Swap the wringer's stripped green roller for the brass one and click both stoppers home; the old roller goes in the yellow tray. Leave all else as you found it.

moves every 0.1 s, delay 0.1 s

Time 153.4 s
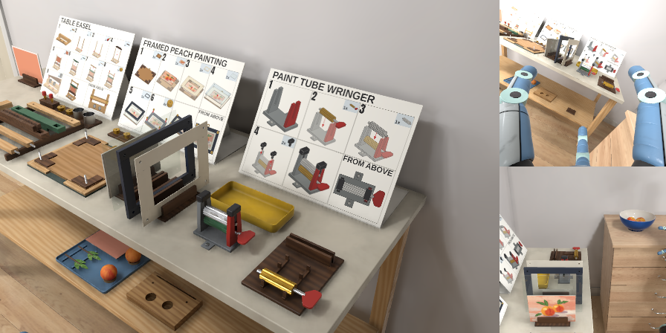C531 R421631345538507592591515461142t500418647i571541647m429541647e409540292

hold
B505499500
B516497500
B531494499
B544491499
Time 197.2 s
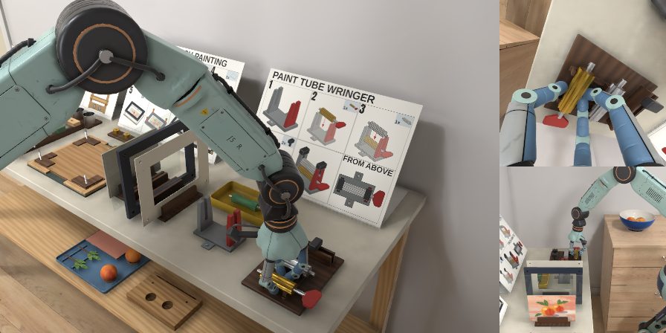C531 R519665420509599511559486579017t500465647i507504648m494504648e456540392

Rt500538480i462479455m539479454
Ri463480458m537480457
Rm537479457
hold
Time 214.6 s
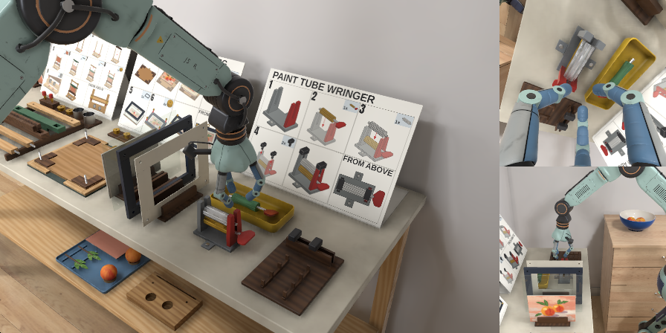C531 R498644458505599509557490582038t500472646i523513646m477513646e439531407

R549510482495501502500t500508497i490495496m509495496
R545513483496501502500t500494503i509505504m491505505
R539515486496501502500m493504503
R524514491
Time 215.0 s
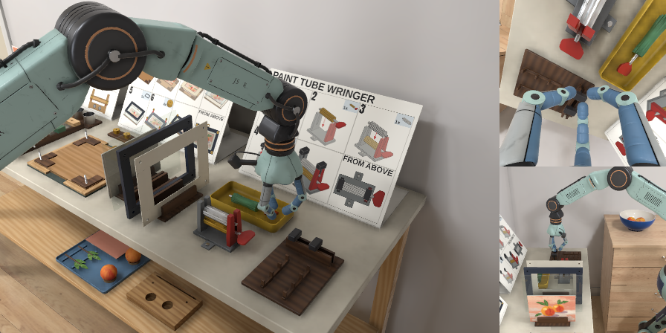C531 R519648450500600502559498581020t500480644i514508644m485509643e453547407

R510512496
R503508499
R501504500
hold
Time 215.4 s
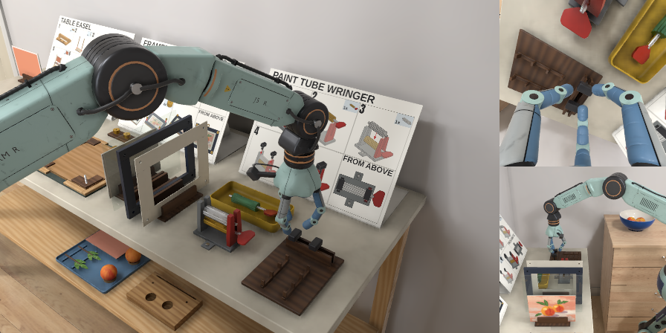C531 R525653448499600500559501581035t500474647i522512647m478513646e457556407

R500501500
hold
hold
hold
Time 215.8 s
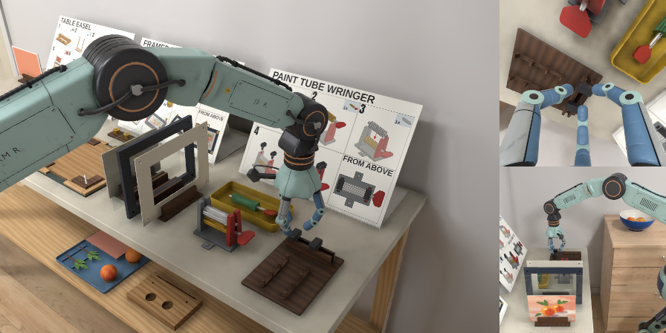C531 R526654448500600500559501581035t500474647i522512647m478513646e457556407

R500507500
R500514500499501500500
R500515500
R500512500500500500500t500505500i496498500m504498500
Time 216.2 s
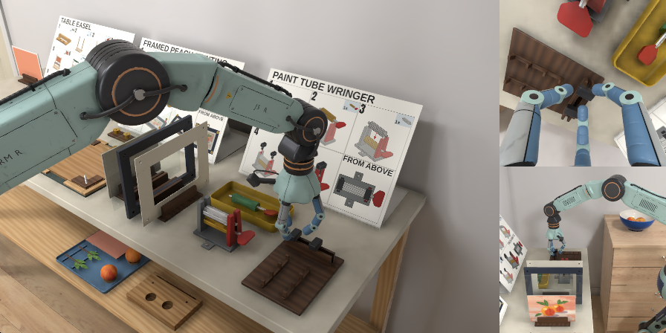C531 R526658448499600499560501580035t500474647i522512647m478513646e458558407

R500508499
R500504499t500505500i495498500m504498500
Rt500505500i495497500m504498500
Rt500505500i496497500m504498500
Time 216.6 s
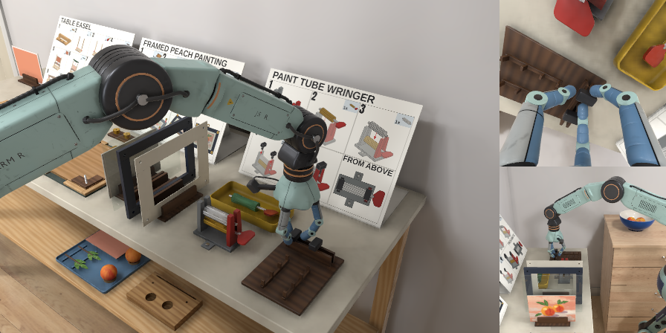C531 R526661447499600499559501580025t500480647i518511647m481511646e459560407

Rt500505500i495497500m504498500
Rt500505500i495497500m504497500
Rt500507497i490495495m508495496
Rt500520487i474485481m525485482
